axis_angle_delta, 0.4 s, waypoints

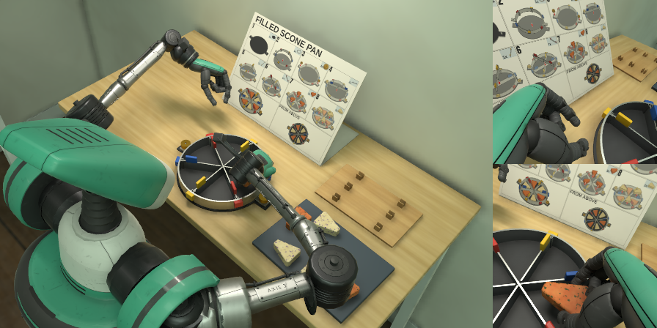R 503 56 930, -3 37 -93, 100 7 -1, 23, tips 15 18 125, 15 70 125, 6 44 69, -10 41 61, -21 40 55. L 616 283 983, -31 -60 -74, -90 44 2, 9, tips 15 -30 124, 16 -64 125, 6 -43 74, -10 -40 66, -21 -39 60. Base. Camera -161 -588 2002, 48 46 -75, 71 -71 1

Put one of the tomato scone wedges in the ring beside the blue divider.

right position: 0.2 0.0 -0.8; gripper: 0.9; thumb: 0.0 0.3 0.0; index: 0.0 -0.3 0.0; middle: 0.0 0.0 0.1; ring: 0.0 0.0 0.1; little: 0.1 0.0 0.1
left position: 0.0 0.0 0.0; gripper: 0.9; thumb: 0.0 0.1 0.0; index: 0.0 0.0 0.0; middle: 0.0 0.0 0.0; ring: 0.0 0.0 0.0; little: 0.0 0.0 0.0
base: 0.0 0.0 0.0
